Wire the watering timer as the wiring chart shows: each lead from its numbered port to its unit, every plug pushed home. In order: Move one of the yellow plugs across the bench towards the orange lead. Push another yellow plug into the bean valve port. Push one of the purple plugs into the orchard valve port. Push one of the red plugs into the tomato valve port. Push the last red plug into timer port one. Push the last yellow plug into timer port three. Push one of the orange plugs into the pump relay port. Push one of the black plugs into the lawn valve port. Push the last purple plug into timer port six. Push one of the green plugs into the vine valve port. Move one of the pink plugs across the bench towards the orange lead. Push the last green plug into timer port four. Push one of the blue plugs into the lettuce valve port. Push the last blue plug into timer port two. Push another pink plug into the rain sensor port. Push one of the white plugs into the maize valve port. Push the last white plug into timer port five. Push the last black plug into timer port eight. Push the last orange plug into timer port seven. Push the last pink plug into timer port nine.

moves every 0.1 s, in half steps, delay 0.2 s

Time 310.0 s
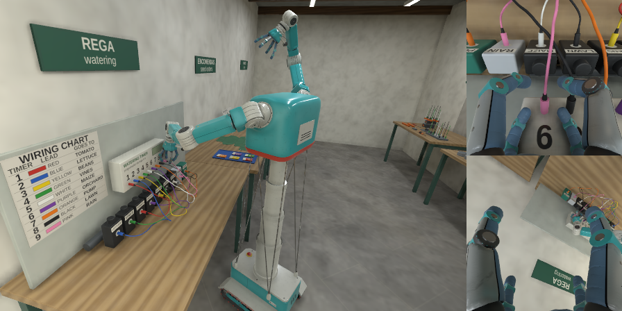C521 R544475639437577514461485409126t500427623i572500623m500572623r428500623e601489672 L406638577481598505551514415056t500532623i531500623m500462623r464500623e450581510

L601444473m500507500r504500500e499488447
L618460470
L623484466
L619504468
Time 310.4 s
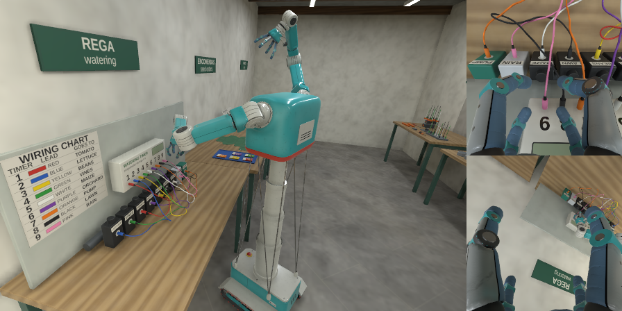C521 R545475638437577514461485409126t500427623i572500623m500572623r428500623e601488673 L428626572481598505551514415051t500532623i531500623m500468623r468500623e450579499

L607514472
L589514477
L567508482
L548502486
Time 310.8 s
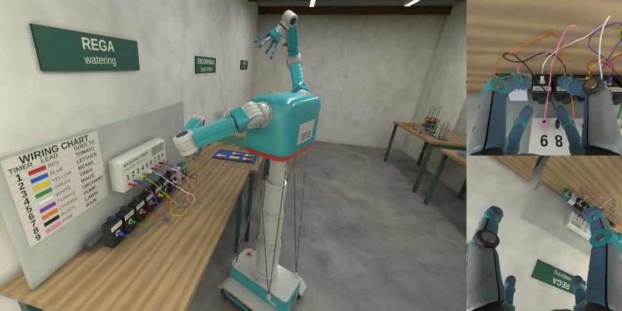C521 R545475638437577514461485409126t500427623i572500623m500572623r428500623e601488673 L448628567481598505551514415050t500532623i531500623m500469623r468500623e453584493

L526498493
hold
hold
hold
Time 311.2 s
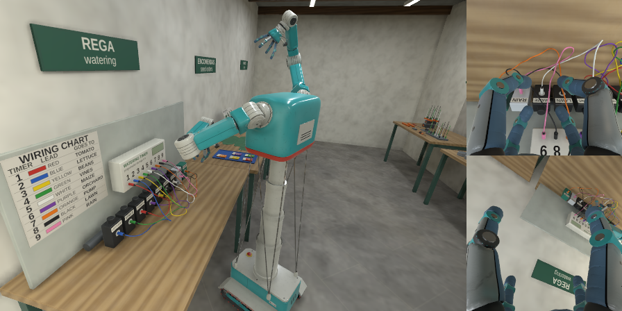C521 R545475638437577514461485409126t500427623i572500623m500572623r428500623e601488673 L457629565481598505551514415050t500532623i531500623m500469623r468500623e454586492

hold
hold
hold
hold
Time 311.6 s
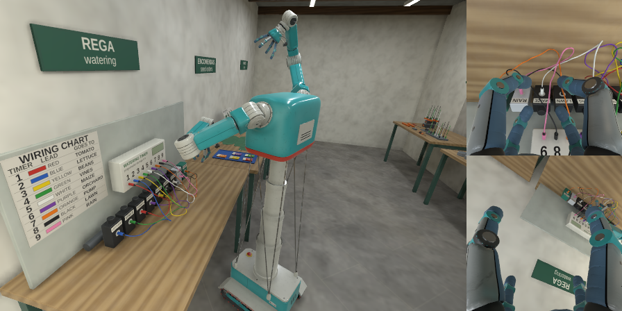C521 R544475638437577514461485409126t500427623i572500623m500572623r428500623e601488673 L457629565482598505551513415050t500532623i531500623m500469623r468500623e454586492

hold
hold
hold
hold
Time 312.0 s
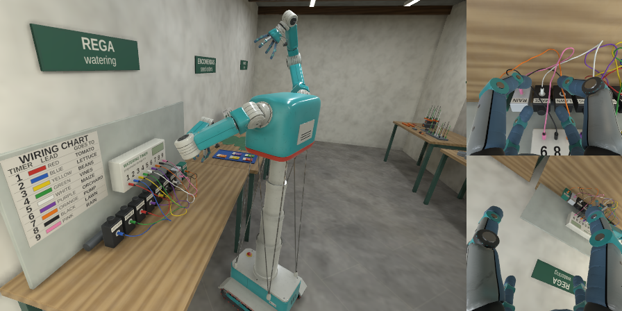C521 R544475638437577514461485409126t500427623i572500623m500572623r428500623e601488673 L457629565482598505551513415050t500532623i531500623m500469623r468500623e454586492

hold
hold
hold
hold
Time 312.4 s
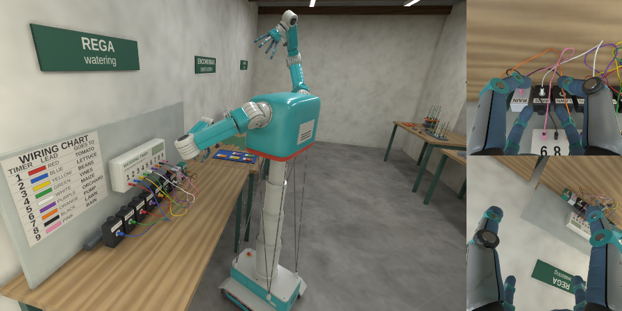C521 R544475638437577514461485409126t500427623i572500623m500572623r428500623e601488673 L457629565482598505551513415050t500532623i531500623m500469623r468500623e454586492

done
